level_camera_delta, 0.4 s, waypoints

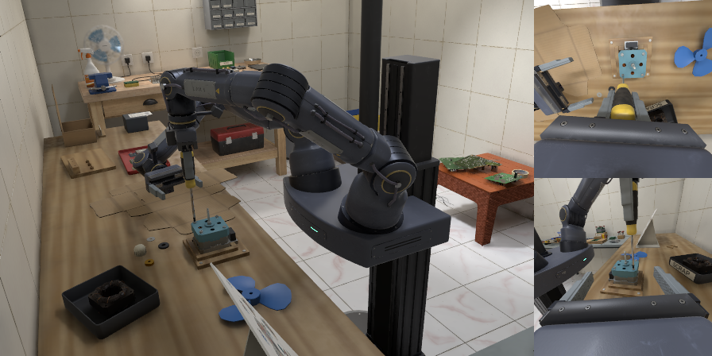R -273 509 1183, 62 7 -78, -78 0 -63, 110. L -223 414 1076, -1 100 -1, 28 -1 -96, 29. Base. Camera 640, -2 38 92, 100 5 0

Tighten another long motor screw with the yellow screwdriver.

R500500500 L500501498501587498471 B500500500
